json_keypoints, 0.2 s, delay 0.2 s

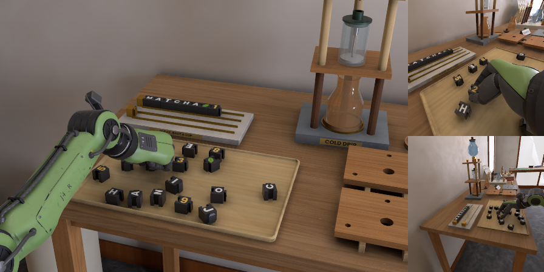R 501 -225 24, 44 39 -81, 66 -75 0, 11, tips 15 28 125, 15 65 126, 6 43 74, -10 40 66. Base. Camera -246 -778 596, 76 44 -49, 50 -87 0
{"arm": {"points": [448.6, -271.6, 121.0, 491.0, -213.2, 23.8, 511.5, -236.5, 23.7], "thumb": [15.3, 28.1, 124.9], "index": [15.2, 65.0, 126.1], "middle": [6.0, 43.3, 74.2], "ring": [-9.8, 40.3, 66.2]}, "base": [0.0, 0.0, 0.000]}

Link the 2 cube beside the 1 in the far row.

{"arm": {"points": [456.9, -266.9, 125.7, 494.9, -217.0, 23.0, 508.8, -231.4, 23.0], "thumb": [15.2, 34.7, 122.8], "index": [16.4, 57.3, 124.0], "middle": [6.0, 43.3, 71.2], "ring": [-9.8, 40.3, 63.2]}, "base": [-0.1, 0.0, 0.000]}
